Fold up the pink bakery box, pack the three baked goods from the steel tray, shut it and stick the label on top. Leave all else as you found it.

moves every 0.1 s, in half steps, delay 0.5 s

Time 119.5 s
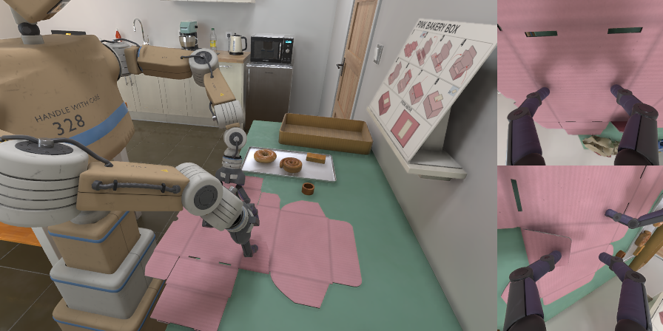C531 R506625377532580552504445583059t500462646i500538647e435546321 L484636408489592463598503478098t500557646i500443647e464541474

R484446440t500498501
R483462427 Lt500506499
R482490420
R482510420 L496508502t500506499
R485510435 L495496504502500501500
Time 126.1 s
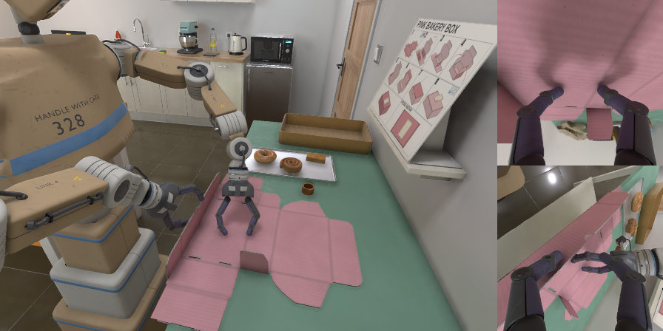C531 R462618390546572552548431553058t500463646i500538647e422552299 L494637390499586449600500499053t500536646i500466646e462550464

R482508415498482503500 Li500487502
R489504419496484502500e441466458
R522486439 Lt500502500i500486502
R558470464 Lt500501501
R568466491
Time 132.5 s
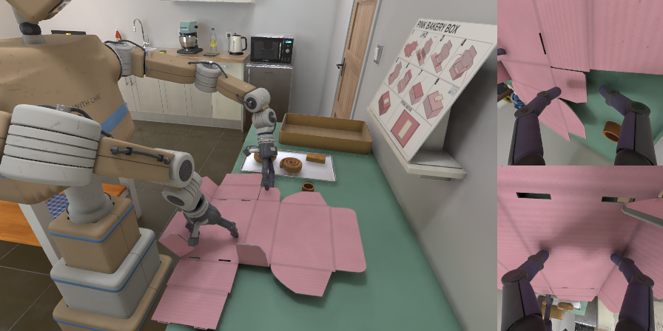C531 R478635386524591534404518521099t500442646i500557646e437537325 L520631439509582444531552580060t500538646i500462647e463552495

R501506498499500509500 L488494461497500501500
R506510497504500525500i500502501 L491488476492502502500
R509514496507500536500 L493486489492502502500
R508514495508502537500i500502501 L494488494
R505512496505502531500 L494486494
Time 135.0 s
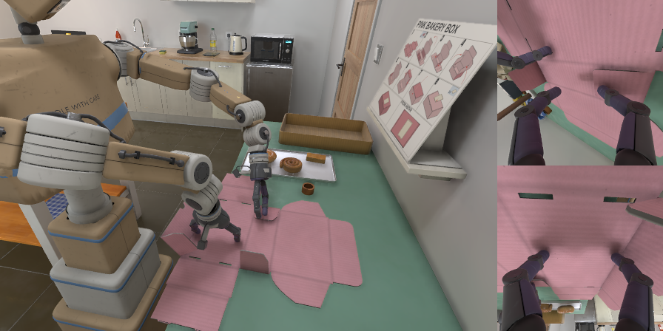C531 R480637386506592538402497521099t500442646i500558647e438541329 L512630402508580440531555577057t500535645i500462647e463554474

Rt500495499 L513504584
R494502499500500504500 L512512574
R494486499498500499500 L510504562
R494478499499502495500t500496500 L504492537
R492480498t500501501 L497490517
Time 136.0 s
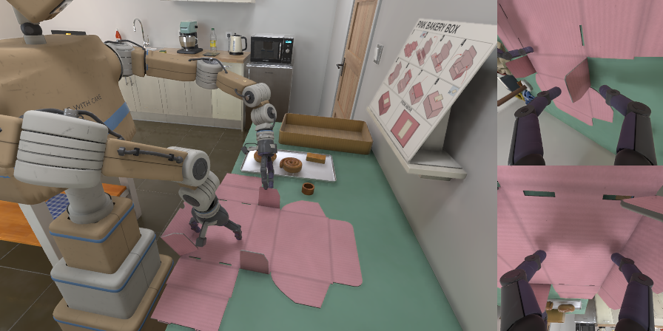C531 R480635386509593537402501521104t500437646i500558647e438539328 L518623429508579440531556577060t500539646i500462647e464549494

R497498498
R496498495
hold
hold
hold
R503496523505502499500t500510500i500489500 L450492522498490508500
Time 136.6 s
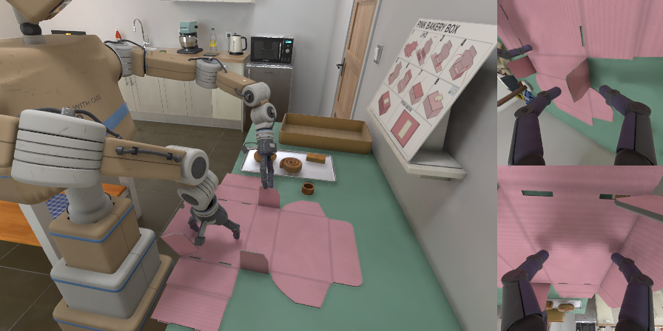C531 R479634386508593537402500522100t500442646i500558647e438539327 L518623428508579440531556577060t500539646i500462647e464549494

R510496546511504497500 L406482545494480515500
R512498558514506496500t500509500i500489500 L386476563492476518500
R512498558514506496500t500505500i500489500 L386478563492476518500
R514498552515506495500t500504500i500489500 L389486555492476518500
R515498550515506495500t500505500i500495500 L387496550492476518500
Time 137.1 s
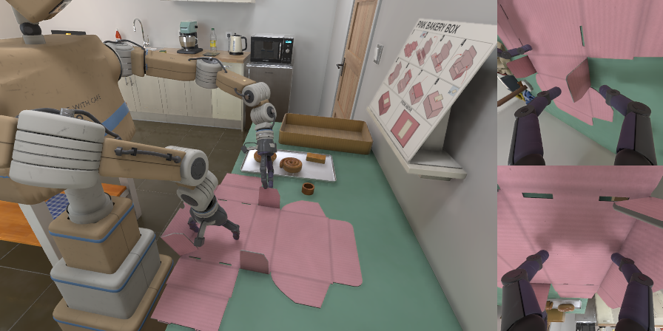C531 R479634385508592537402500522099t500442646i500558647e438539327 L517622428508579440530556577060t500539646i500462647e464549494

R514498552515506495500t500507500i500495500 L386516544492476518500
R514496555515506495500t500508500i500496500 L388536536491480516500
R513498554515506495500i500486498 L400544516494486510500
R513498549514506496500i500498500 L423540489496492507500
R508504530 L450522459
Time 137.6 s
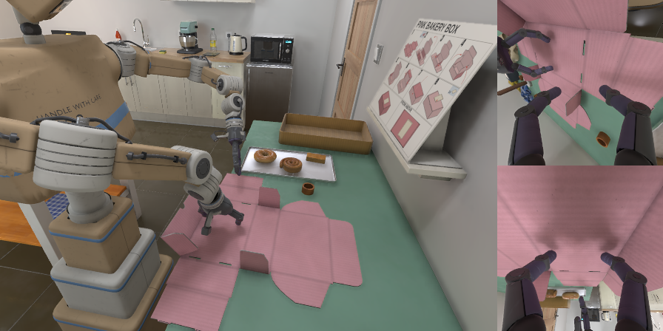C531 R484634400513587547404500526068t500455646i500540647e439544332 L490618444510577437504563577060t500539646i500462647e450553526

R503510511t500501500 L473506443e528518472
R498516499501500498500 L489496456
R498520496 L495496481
R494518499
R494518499
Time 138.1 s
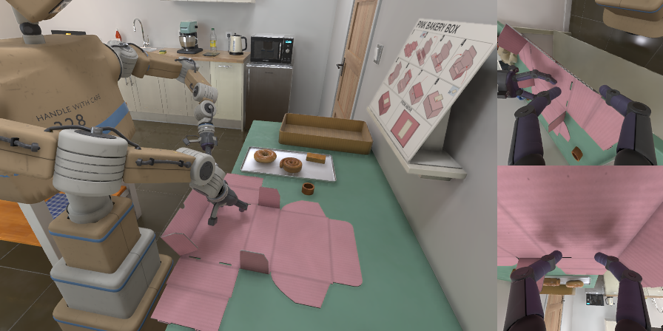C531 R488634414518580556405500531052t500463646i500532646e439550338 L466627448512575435487567574060t500539646i500462647e434557541

Ri500501501
Ri500502501
hold
Ri500502502
hold
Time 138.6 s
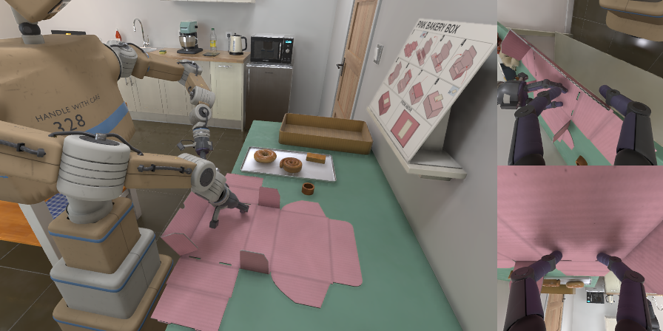C531 R488637415519579558405500531054t500463646i500534646e438553340 L464627441511575434487567573060t500539646i500462647e437559537

hold
L500498500
Rt500501501
L501498498
Ri500502503
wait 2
L523476497
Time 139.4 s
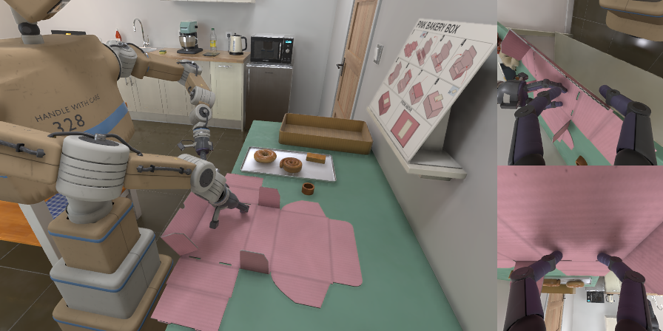C531 R488637415519579558405500531055t500464646i500535646e438554341 L464628441511575434487567573060t500539646i500462647e438560537

Ri500503502 L546458492
L551456481
L539462469
L525466457
R494518499t500499500 L515472451t500498500
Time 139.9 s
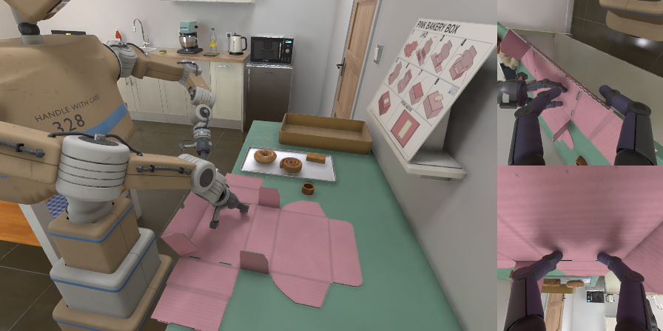C531 R488637415519579558405500531054t500464646i500535646e438554340 L464628441511575434487567573060t500539646i500462647e438560536

L506478446
Ri500503502 L497486442t500497500
L486494441t500496500
L477502445
Ri500504502 L468512451t500496500
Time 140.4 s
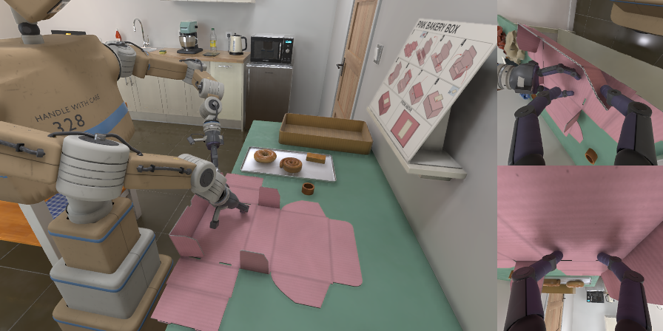C531 R488637415519579558405500531054t500464646i500535647e438554340 L474619435511575434487567573062t500540646i500462647e445557530

L463520457
L455528466
L455532474e497526485
L470522487
L492502498
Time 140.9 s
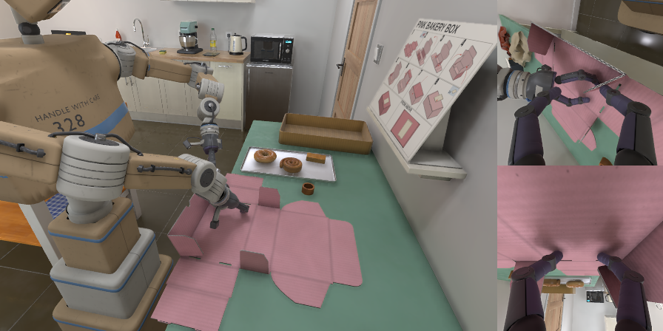C531 R488637415519579558405500531054t500464646i500535647e438554341 L473616421511575434487567574060t500539646i500462647e452559520

L524480514t500501500
L550462529t500502500
L553462552
L541474568t500502500
Ri500505502 L522492580
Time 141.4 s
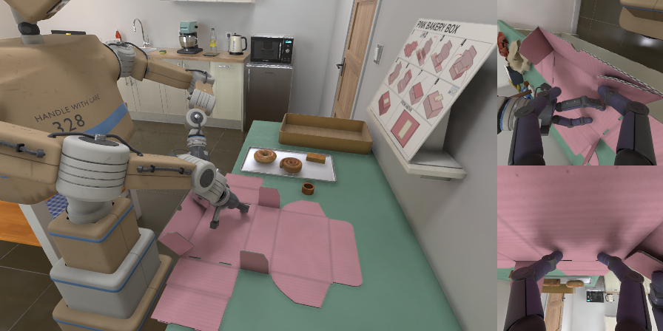C531 R488637415519579558405500531054t500464646i500535646e438554341 L464623413511575434487566574058t500536646i500462647e453564514

L506506580
L501510584
L502508587
L503512590
L499520585
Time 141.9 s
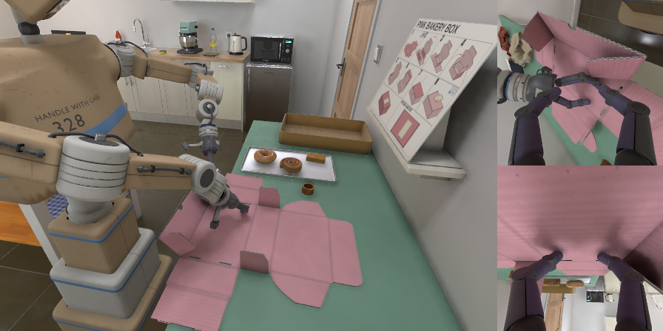C531 R488637415519579558405499531054t500464646i500535647e438554341 L474616423511575434487567573059t500538646i500462647e451558521

L497536577
R494518499 L492550569
L489560566
Rt500498501 L490558561
L492538537
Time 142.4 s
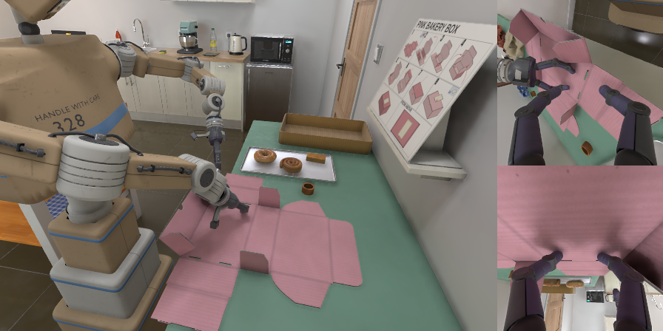C531 R488637415519579558405500531054t500464646i500535647e438554341 L476619446511574434487567573060t500538646i500462647e439555537

L496512511
Rt500498500 L498500499
Ri500506502
L498500499t500494500i500506500
L496518500t500488500i500512500e508502495
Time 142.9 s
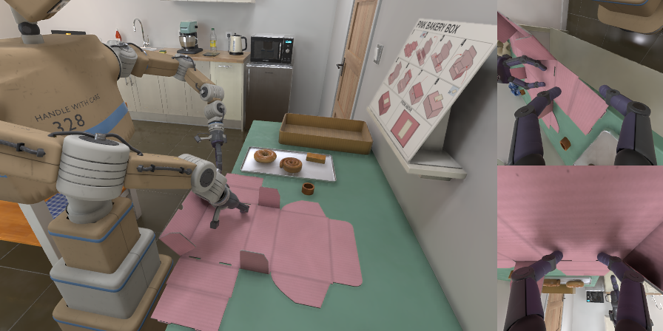C531 R488637415519579558405500531054t500464646i500535647e438554341 L475632464511574434487567573060t500538646i500462647e430555544

L494536499t500488500i500512500
L506532497t500497499i500505499
L522520494t500486496i500520494
L537508492t500494499i500508498
L544496489501500498500t500484495i500522492
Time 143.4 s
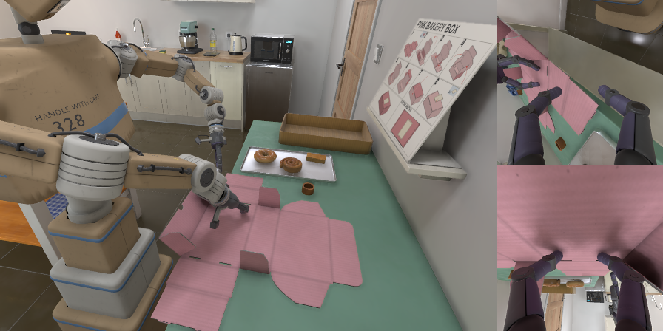C531 R488637415518579558405499531054t500464646i500535647e438554341 L474634466511574434487567573054t500535646i500465647e429555544

L530468492503502499500t500504502i500494503
L513440494i500490505
Rt500497501 L507416488505504499500t500509503i500487505
L503404476508506498500t500505502i500495501
L503404460511508497500t500503501i500500499
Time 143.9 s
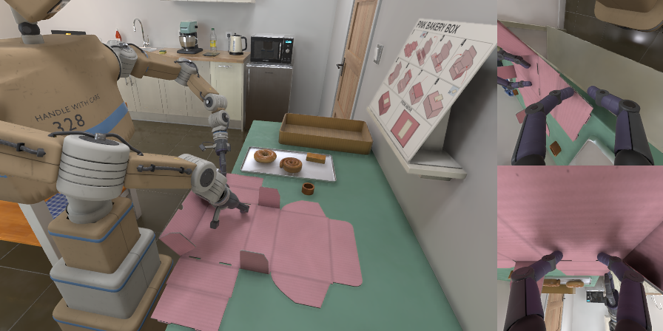C531 R488637415518579558405499531054t500464646i500535647e438554341 L480641465511574434487567573020t500519644i500483644e433559541

L502406445511508497500
Ri500507502 L497416431511508497500t500499500
L492424419511508497500t500497499
L489436408511510497500t500496499e564472435
L487448400511510497500t500496499e568470419
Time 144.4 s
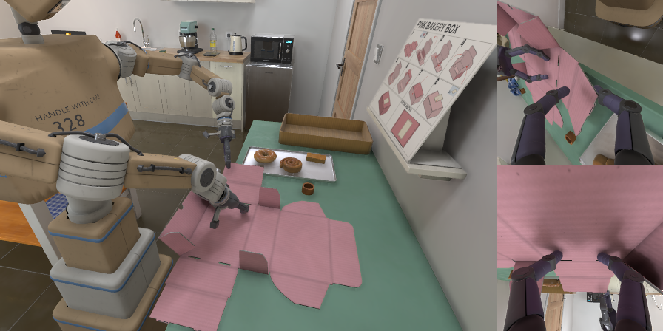C531 R489637415519579558405500531055t500464646i500535647e438554341 L483623461510577437491564577034t500526647i500476647e436553540

L484464393509508496500t500496499e565476408
L483480395509508496500t500496499e558484402
L484496405509506496500e547488405
Re500506512 L486506413508506495500
L488512430506506497500t500498500
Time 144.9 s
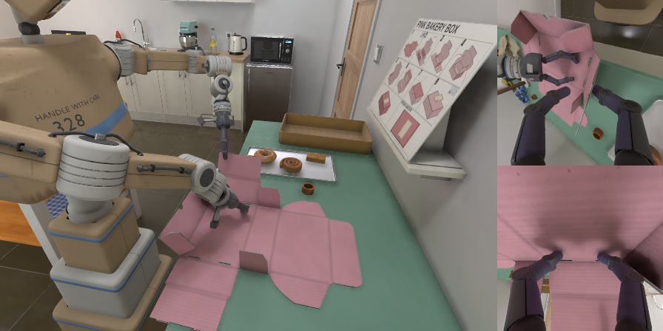C531 R489637415519579558405500531055t500464646i500535647e438554341 L482604442508583444498556583033t500526647i500477646e448546530

L493510457
Ri500507501 L502496520498498499500t500499500
L513482580495496501500
L527480611491494504500t500501500
Rt500496500 L540490609488494505500
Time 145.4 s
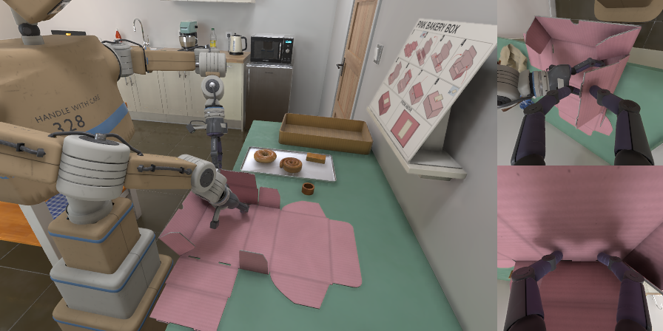C531 R489637415519579558405500531055t500464646i500535647e439553341 L478602417507587451506549587029t500523646i500477646e462541505

L556502607489492503500
L569510601492494502500t500501500
L584494570504506489500
L598478534519518476500
Ri500507503 L597480489526520471500
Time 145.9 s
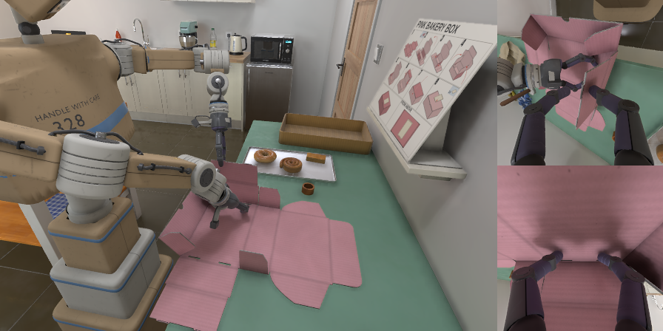C531 R489637415519579558405500531055t500464646i500536646e439553341 L482601429507585448503552586029t500522646i500477646e459541513

Rt500496501 L585496455530516473500
L573512427532512477500
L564524410533510480500
L547544405532506484500
L524562412529500489500
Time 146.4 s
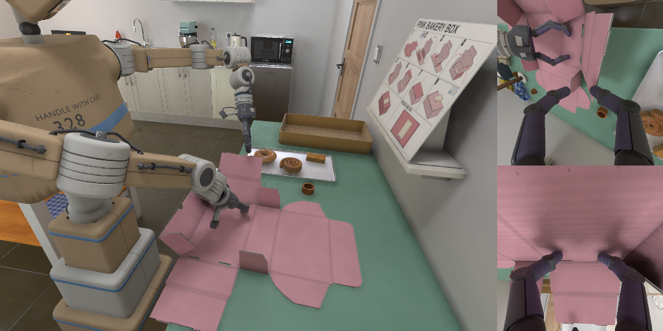C531 R489637415519579558405500531055t500464646i500536646e439553341 L504599448512586450512549586030t500524646i500477646e455540521

L505570436522496494500
L497572459515496497500
L496572479
L496564491
L496538500
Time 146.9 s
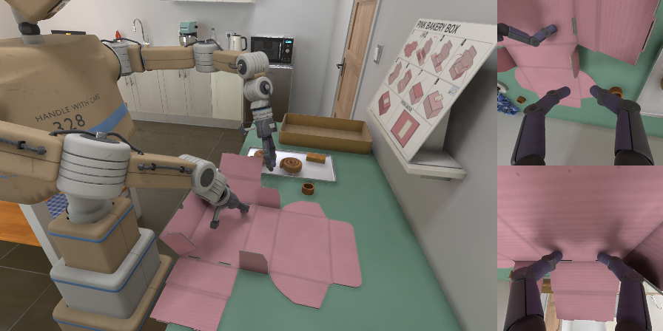C531 R489637415518579558405499531055t500464646i500535647e439553341 L521607429522593472526522594030t500524646i500477646e465535488

L496512502
hold
hold
Rt500497501
hold
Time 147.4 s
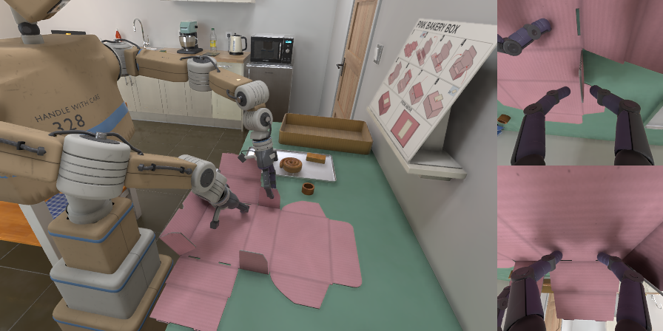C531 R489637415518579558405499531055t500464646i500535647e439553341 L521626421523595481525513596030t500524646i500477646e463544467

Ri500508501
L495498504
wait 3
L496496500t500495500i500504500
L496496500500502500500
Ri500507502 Lt500495500i500504500
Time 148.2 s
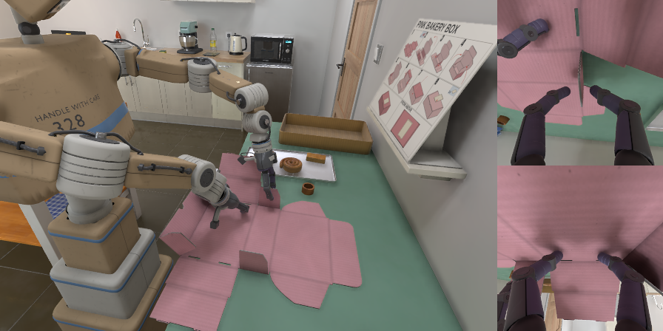C531 R489637415519579558405500531055t500464646i500536646e439553341 L521626422524595481525513596030t500524646i500477646e463545467

L497498501t500495500i500504500
Rt500496500 L497498501t500495500i500504500
Lt500495500i500504500
Lt500495500i500504500
Lt500495500i500504500
Lt500495500i500504500
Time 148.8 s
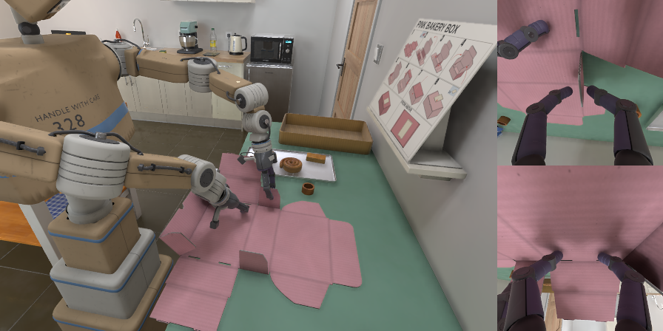C531 R489637415519579558405500531055t500464646i500536646e439553341 L521626421524595480526513596020t500518646i500481646e463545467

Rt500496501 Lt500495500i500505500
L488494505501500498500t500495500i500505500
L478488506500500496500i500505500
L464484509498500492500t500496498i500506498e512492563
L454484510498500492500t500488493i500517491
